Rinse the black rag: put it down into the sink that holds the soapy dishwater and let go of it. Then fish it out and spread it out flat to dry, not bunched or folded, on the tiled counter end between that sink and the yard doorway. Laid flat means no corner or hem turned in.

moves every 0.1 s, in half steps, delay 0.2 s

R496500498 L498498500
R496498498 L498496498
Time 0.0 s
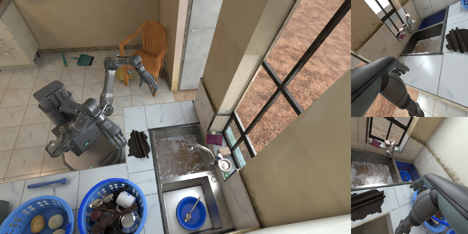C554 R433746383500600500584500446114t518487647i525624648m505625649r485625645l467623622e358757398 L464778516500600500416500554114t518513647i525376648m505376649r485375645l467377622e382765572

R496492498e502494500 L498490498e502492500
R496482500e502484500 L496480498e502484500
R496472500e504474500 L496470500e502472502
R496462500e504464500 L496460500e502464502
R496454498e502456500 L498452500e502454500
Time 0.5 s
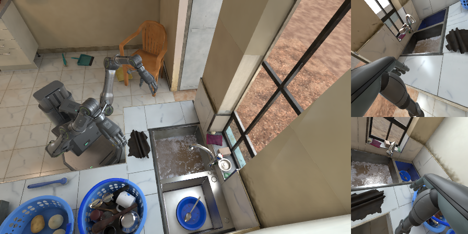C554 R433744383500600500584500446114t518487647i525624648m505625649r485625645l467623622e358756398 L464777516500600500416500554114t518513647i525376648m505376649r485375645l467377622e382764572

R496444498e498448502 L498442500e502446496
R496436498e494440505 L498434498e501440492
R496430500e494438505 L496430498e501436490
R496430500e498440502 L496432500e501438494
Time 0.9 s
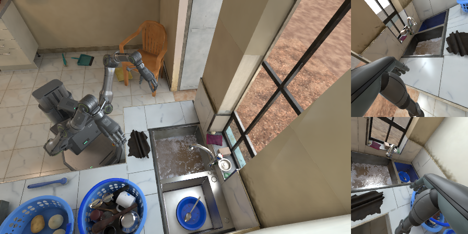C554 R433737383500600500584500446114t518487647i525624648m505625649r485625645l467623622e357749398 L464770516500600500416500554114t518513647i525376648m505376649r485375645l467377622e382757572

R498432498e500442500 L496434500e502440496
R498436498e502444500 L498438500e502442498
R498436498e502444500 L498438498e502440498
R498438500e502444500 L498438498e502442498
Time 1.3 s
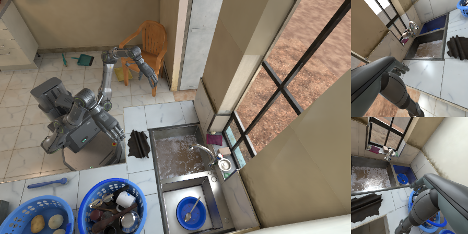C554 R432726383501600500584499446114t518487647i525624648m505625649r485625645l467623622e357738398 L464759516500600500416500554114t518513647i525376648m505376649r485375645l467377622e381746571

R498438500e502444500 L496438498e502442498
R498438500e502444502 L496438500e502442500
R498438500e500442500 L496438500e502442500
R498436498e500442500 L498438500e504442498
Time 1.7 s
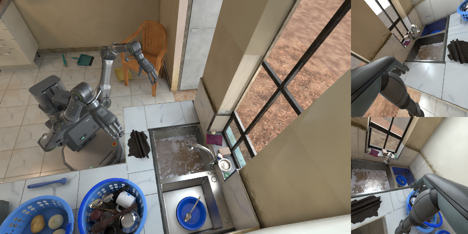C554 R433716383501600500584499446114t518487647i525624648m505625649r485625645l467623622e357728398 L464748516500600500416500554114t518513647i525376648m505376649r485375645l467377622e381736571

R498436498e500442500 L498438498e502442498
R498440498e502444500 L498442498e504442500
R498440500e504444500 L496442498e502444500
R498440500e504444500 L496440500e502444502
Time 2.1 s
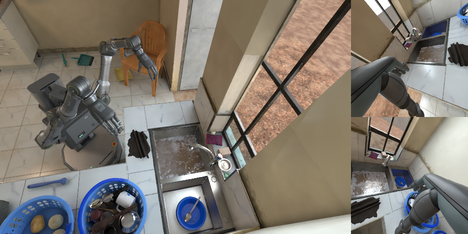C554 R433706383501600500584499446114t518487647i525624648m505625649r485625645l467623622e356718398 L464738516500600500416500554114t518513647i525376648m505376649r485375645l467377622e381726571

R498436500e502444500 L496436500e502440498
R496436498e500442500 L496436500e502440498
R496438498e502444500 L496438498e502442498
R496438498e502444500 L496438498e504442498
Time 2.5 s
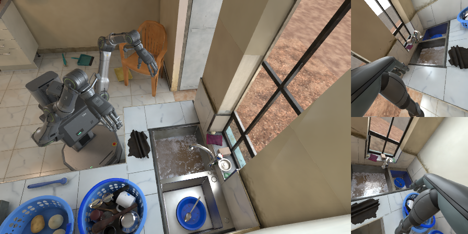C554 R433696383501600500584499446114t518487647i525624648m505625649r485625645l467623622e357708398 L464729516500600500416500554114t518513647i525376648m505376649r485375645l467377622e381716571

R498438500e502444500 L498438500e504442498
R498438500e502444500 L498440500e504442498
R498438500e502444500 L496440500e504442498
R498438498e502444500 L496440498e502442500
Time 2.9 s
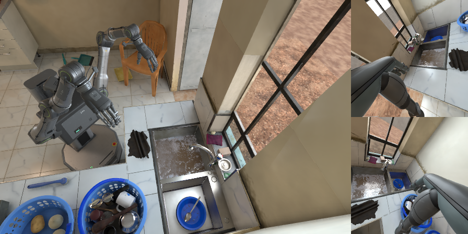C554 R433686383501600500584499446114t518487647i525624648m505625649r485625645l467623622e357698398 L464719516500600500416500554114t518513647i525376648m505376649r485375645l467377622e381706571

R496438498e502442500 L496438498e502442498
R496440498e502444500 L496438498e502442500
R496444498e504446500 L496444500e504444504
R496452498e510452495 L496452500e505450508
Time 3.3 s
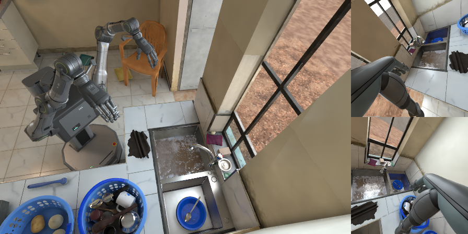C554 R433676383501600500584499446114t518487647i525624648m505625649r485625645l467623622e357688398 L464709516500600500416500554114t518513647i525376648m505376649r485375645l467377622e381696571

R498462500e510464497 L498462500e505462506
R498474500e508476497 L498472498e504472502
R496486498e504488500
Re502496500
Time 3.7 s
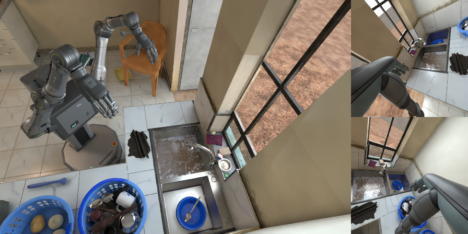C554 R433668383500600500584500446114t518487647i525624648m505625649r485625645l467623622e358680398 L464701516500600500416500554114t518513647i525376648m505376649r485375645l467377622e382688572

hold
hold
L496496500
hold
hold
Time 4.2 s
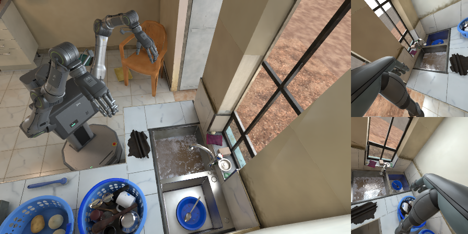C554 R433666383500600500584500446114t518487647i525624648m505625649r485625645l467623622e358678398 L464699516500600500416500554114t518513647i525376648m505376649r485375645l467377622e382686572

hold
R494494501 L496492498
R494486501e502488502 L496484498e502486498
R494476501e502478502 L496474500e502476498
R494468499e502468500 L496464500e504468500
R494458499e502460500 L496454500e504458500
R496448498e498450502 L496446498e502450496
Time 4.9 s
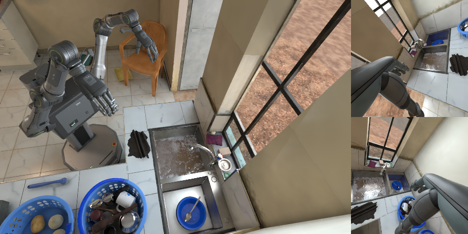C554 R433664383500600500584500446114t518487647i525624648m505625649r485625645l467623622e358676398 L464697516500600500416500554114t518513647i525376648m505376649r485375645l467377622e382684572

R496438498e496442504 L496438498e501442494
R496430498e494438505 L496430498e501436490
R494432499e498440502 L496430500e501436492
R494434499e500442500 L496432500e501438494
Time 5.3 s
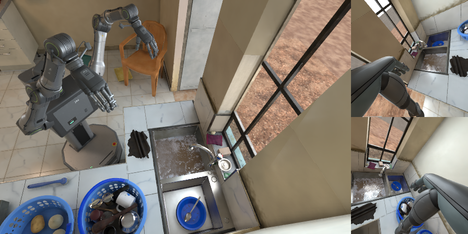C554 R433656383500600500584500446114t518487647i525624648m505625649r485625645l467623622e357668398 L464689516500600500416500554114t518513647i525376648m505376649r485375645l467377622e381676572

R496436500e502444500 L496436498e504440496
R498438500e502444500 L498438498e504442498
R498440500e502444500 L496440498e504442498
R496436498e500442500 L496436500e504440496
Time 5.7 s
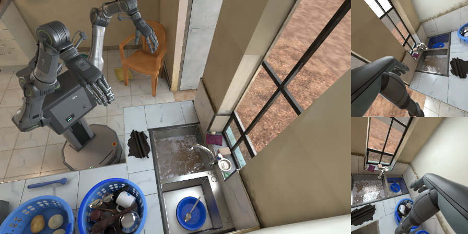C554 R433645383501600500584499446114t518487647i525624648m505625649r485625645l467623622e357657398 L464678516500600500416500554114t518513647i525376648m505376649r485375645l467377622e381665571

R496436498e500442500 L496436500e502440496
R496434498e500442500 L496436500e504440496
R496440498e504444500 L496442498e504442500
R496440500e504444500 L496442498e504442500
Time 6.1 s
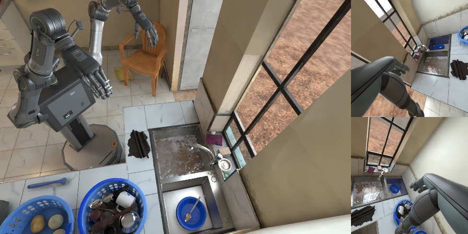C554 R433635383501600500584499446114t518487647i525624648m505625649r485625645l467623622e356647398 L464668516500600500416500554114t518513647i525376648m505376649r485375645l467377622e381655571

R496440500e504444500 L496440498e504442500
R496438500e502444500 L496438500e502442498
R496438498e502444500 L496438500e502442498
R496438498e502444500 L496438498e504442498
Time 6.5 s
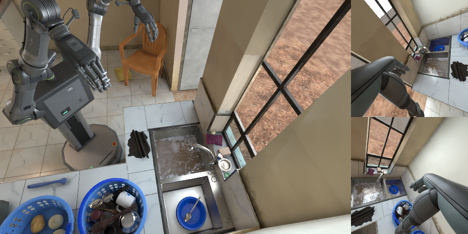C554 R433625383501600500584499446114t518487647i525624648m505625649r485625645l467623622e357637398 L464658516500600500416500554114t518513647i525376648m505376649r485375645l467377622e381645571

R496436498e500442500 L496436498e504440496
R496438498e502444500 L496436498e504440496
R496440498e502444500 L496438498e504442498
R496440498e502444500 L494440499e504442500
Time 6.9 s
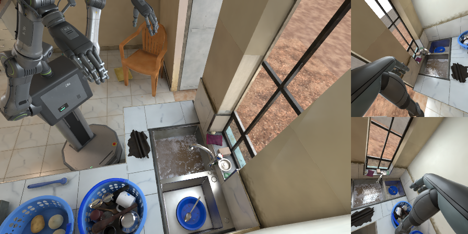C554 R433615383501600500584499446114t518487647i525624648m505625649r485625645l467623622e357627398 L464648516500600500416500554114t518513647i525376648m505376649r485375645l467377622e381635571

R496440498e502444500 L496440500e504442500
R496438500e502444500 L496438500e504442498
R496438500e502444500 L496438500e504442498
R496438500e502444500 L496438498e504442498
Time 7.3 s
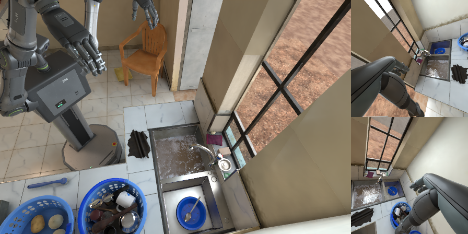C554 R433606383501600500584499446114t518487647i525624648m505625649r485625645l467623622e357617398 L464638516500600500416500554114t518513647i525376648m505376649r485375645l467377622e381625571

R496438498e502444500 L494440499e504442498
R496442498e504446500 L494442499e504444502
R494450499e510448497 L496450498e505448508
R494460499e510460495 L496458500e507456505
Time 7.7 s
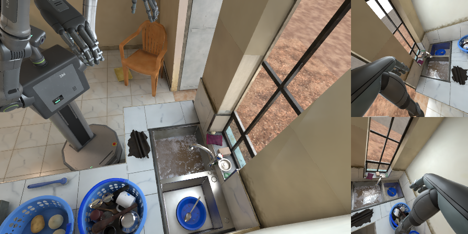C554 R433595383501600500584499446114t518487647i525624648m505625649r485625645l467623622e357607398 L464628516500600500416500554114t518513647i525376648m505376649r485375645l467377622e381615571

R496470498e508472497 L496468500e504468504
R496482498e506484497 L496478498e504480500
Re504492500 L496488498
hold
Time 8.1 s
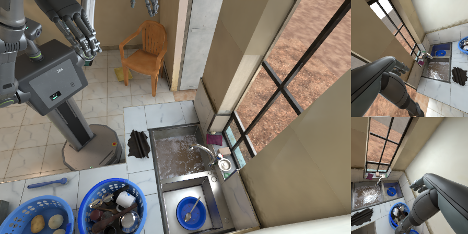C554 R433588383500600500584500446114t518487647i525624648m505625649r485625645l467623622e358600398 L464621516500600500416500554114t518513647i525376648m505376649r485375645l467377622e382608572

hold
E500501
E503515
E509542
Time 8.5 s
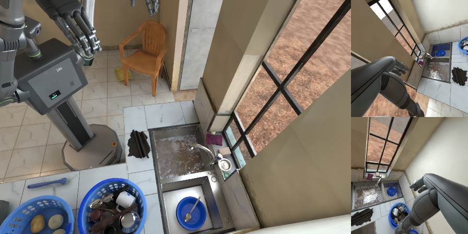C554 R433587383500600500584500446114t518487647i525624648m505625649r485625645l467623622e358598398 L464620516500600500416500554114t518513647i525376648m505376649r485375645l467377622e382607573

E515573
E519593
E519592
E514568
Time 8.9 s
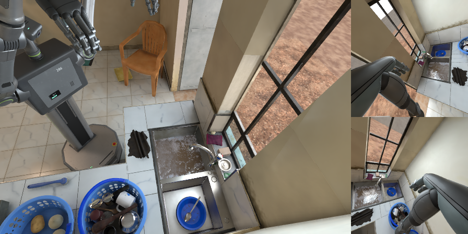C554 R433587383500600500584500446114t518487647i525624648m505625649r485625645l467623622e358598398 L464620516500600500416500554114t518513647i525376648m505376649r485375645l467377622e382607573

hold
hold
hold
hold
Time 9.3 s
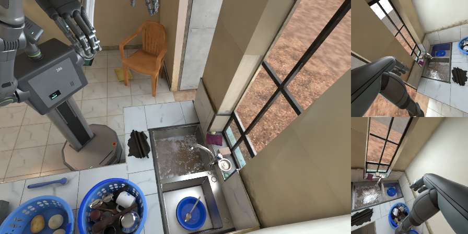C554 R433587383500600500584500446114t518487647i525624648m505625649r485625645l467623622e358598398 L464620516500600500416500554114t518513647i525376648m505376649r485375645l467377622e382607573

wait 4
L496498498
L496500498
L498504498500498500500
L500506498
L504508496
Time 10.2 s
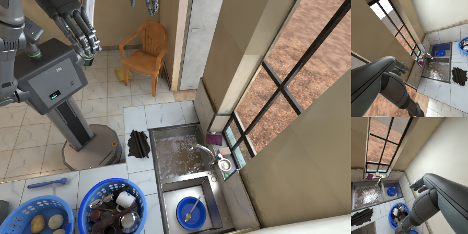C554 R433587383500600500584500446114t518487647i525624648m505625649r485625645l467623622e358598398 L464620516500600500416500554114t518513647i525376648m505376649r485375645l467377622e382607572

L506512496498496500500
L506514494
L506518494498494500500
L508520492
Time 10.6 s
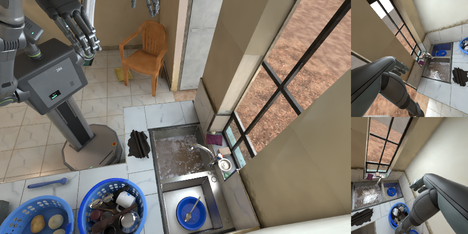C554 R433587383500600500584500446114t518487647i525624648m505625649r485625645l467623622e358598398 L465622515499600499415500553114t518513647i525376648m505376649r485375645l467377622e382607573

L510522492498494498500
L512524490498494498500
L512528490498494498500
L512530488498494500500
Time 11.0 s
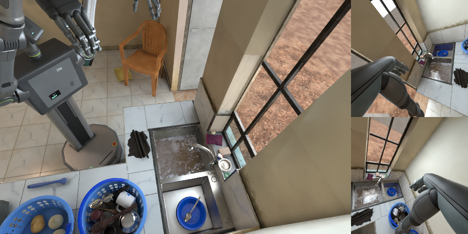C554 R433587383500600500584500446114t518487647i525624648m505625649r485625645l467623622e358598398 L468626514500600498413500550114t518513647i525376648m505376649r485375645l467377622e384608574

L514534486498494500500
L514536484496492498500
L514538482496492498500
L514538482494494498500
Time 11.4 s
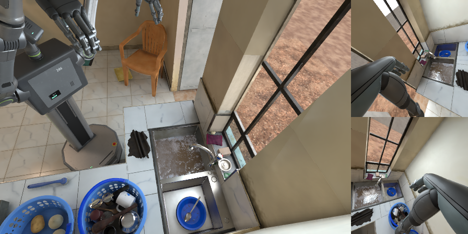C554 R433587383500600500584500446114t518487647i525624648m505625649r485625645l467623622e358598398 L471631512500600497412501547114t518513647i525376648m505376649r485375645l467377622e386610575

L514540480494494498500
L514542476492494496500
L514540472490492496500
L514536468488492494500
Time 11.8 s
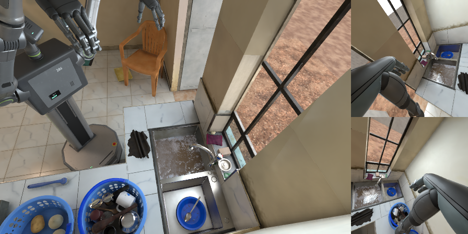C554 R433587383500600500584500446114t518487647i525624648m505625649r485625645l467623622e358598398 L474638509501600494410503543114t518513647i525376648m505375649r485375645l467377622e389612577

L514530464484492494500
L514520460480492492500
L514508458476492492500
L512494456472494490500
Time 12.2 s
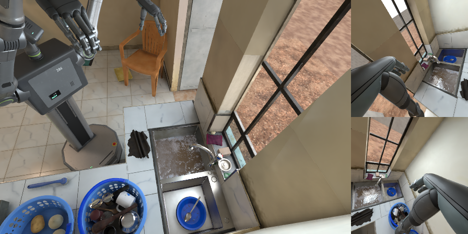C554 R433587383500600500584500446114t518487647i525624648m505625649r485625645l467623622e358598398 L477644503504599487408509538114t518513647i525376648m505375649r485375645l467377622e392615579

L512484454468494490500
L512472454464494490500
L510464454462494490500
L508456454458494490500
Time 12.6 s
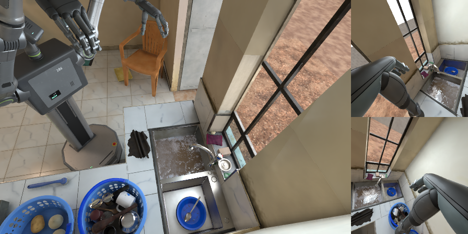C554 R433587383500600500584500446114t518487647i525624648m505625649r485625645l467623622e358598398 L481644495510595472407519533114t518513647i525376648m505375649r485375645l467377622e394617581

L506450454456494490500
L504444456456496490500
L500438458456500488500
L496434460458504484500
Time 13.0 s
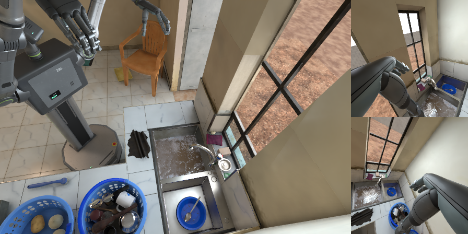C554 R433587383500600500584500446114t518487647i525624648m505625649r485625645l467623622e358598398 L483636487516586451408531523114t518513647i525376648m505375649r485375645l467377622e395619583

L492432464462510478500
L486436468470514472500
L482446476482516464500
L480456482494516458500
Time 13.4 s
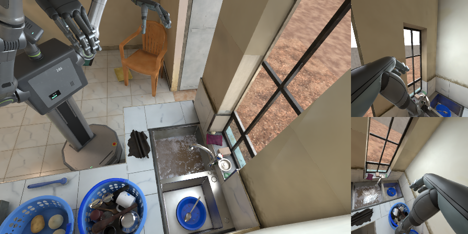C554 R433587383500600500584500446114t518487647i525624648m505625649r485625645l467623622e358598398 L484625479522570432412544517114t518513647i525376648m505375649r485375645l467377622e396621585

L478466488502516454500
L478472490508516452500
L476476490510516450500
L476478488512514448500
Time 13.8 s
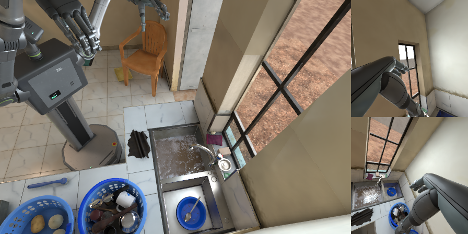C554 R433587383500600500584500446114t518487647i525624648m505625649r485625645l467623622e358598398 L481618476531562428427564523114t518513647i525376648m505375649r485375645l467377622e399626588

L474482486514514446500
L474488484516514446500
L478502478516516446500
L488532470520518448500
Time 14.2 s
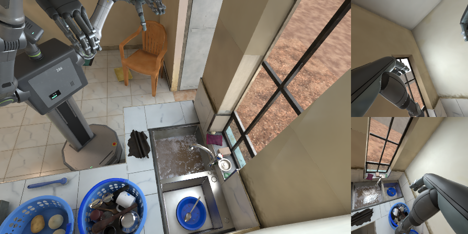C554 R433587383500600500584500446114t518487647i525624648m505625649r485625645l467623622e358599398 L479614475543556429452581534114t518513647i525376648m505375649r485375645l467377622e403632591

L504562466522518456500
L514584468522516470500
L518592472520514482500
L516596476518514488500
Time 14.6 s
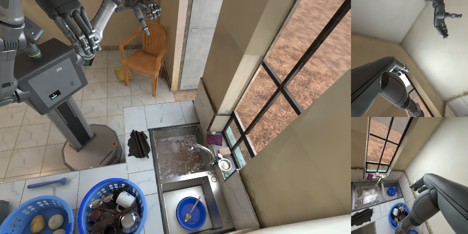C554 R433587383500600500584500446114t518487647i525624648m505625649r485625645l467623622e358599398 L479620470552550431480586547114t518513647i525376648m505375649r485375645l467377622e408637592

L514598480518512490500
L512600484518512492500
L508600488518514492500
L506602490516514494500
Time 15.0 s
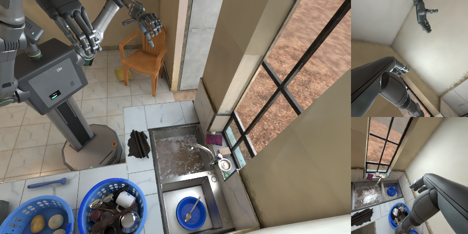C554 R433587383500600500584500446114t518487647i525624648m505625649r485625645l467623622e358599398 L482636466551554433491581558114t518513647i525376648m505375649r485375645l467377622e413639591

L502604492516514494500
L498606494514516494500
L492604498514516494500
L488604502512516494500
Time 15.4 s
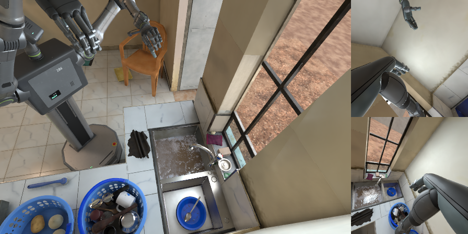C554 R433587383500600500584500446114t518487647i525624648m505625649r485625645l467623622e358598398 L484654465547558434499576565114t518513647i525376648m505375649r485375645l467377622e416640590

L484604504512516496500
L480604508512518496500
L474604510512518496500
L470602512510518496500
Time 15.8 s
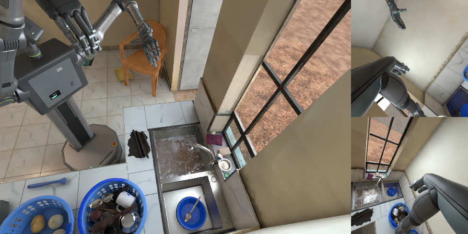C554 R433587383500600500584500446114t518487647i525624648m505625649r485625645l467623622e358598398 L483672465543561433508571570114t518513647i525376648m505375649r485375645l467377622e419643589

L466600516508520498500
L462596518506520498500
L458594522506520500500
L454590524506518500500
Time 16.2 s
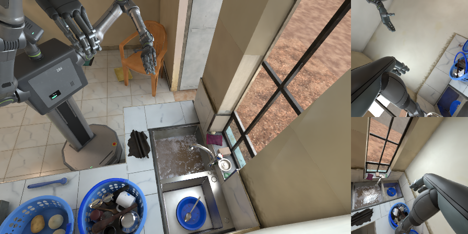C554 R433587383500600500584500446114t518487647i525624648m505625649r485625645l467623622e358598398 L478690466537563432518567572114t518513647i525376648m505375649r485375645l467377622e422644588

L450588526504518500500
L446584528502518502500
L442582532502518502500
L440578534500518502500
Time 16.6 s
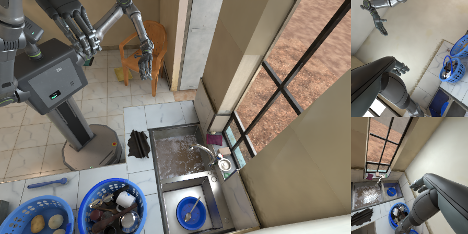C554 R433587383500600500584500446114t518487647i525624648m505625649r485625645l467623622e357598398 L471706470530564429526566570114t518513647i525376648m505375649r485375645l467377622e424647587

L436576536498516502500
R492502500 L434574540496514502500
L432576544496506502500
L432580548494498500500e490558538
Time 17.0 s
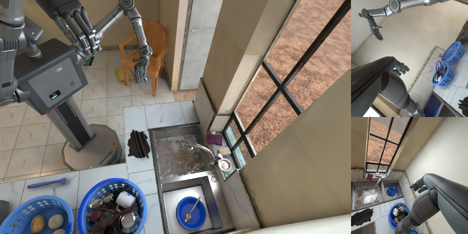C554 R433587383500600500584500446114t518487647i525624648m505625649r485625645l467623622e357598398 L461720475522563426532567567114t518513647i525376648m505375649r485375645l467377622e426650587

L432580552494490496500e476570552
L434576550494484494500e466570556
L434568546496482494500
L436560540498480494500
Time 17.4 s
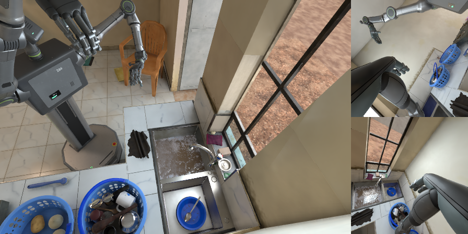C554 R433587383500600500584500446114t518487647i525624648m505625649r485625645l467623622e357598398 L451733483524559423532570564114t518513647i525376648m505375649r485375645l467377622e424659594

L440552536500480494500
L444548534504482494500
L454544528506484494500
L466542522508486496500
